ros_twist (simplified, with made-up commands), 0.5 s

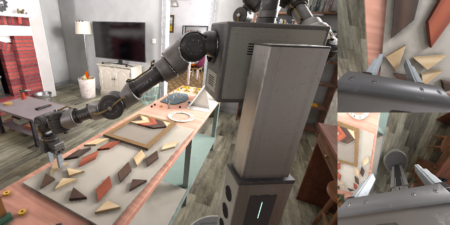R 315 -26 495, 0 0 -100, 0 -100 0, 110. L 106 850 41, 0 0 -100, -57 -82 0, 59. Base. Camera -700 415 621, 92 -9 -38, -9 -100 4

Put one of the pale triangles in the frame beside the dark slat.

right_twist: {linear: {x: 0.001, y: -0.001, z: 0.000}, angular: {x: 0.00, y: 0.00, z: 0.00}}
right_gripper: {position: 0.110}
left_twist: {linear: {x: 0.000, y: 0.000, z: -0.018}, angular: {x: 0.00, y: 0.00, z: 0.00}}
left_gripper: {position: 0.059}
cmd_vel: {linear: {x: 0.000, y: 0.000}, angular: {z: 0.000}}
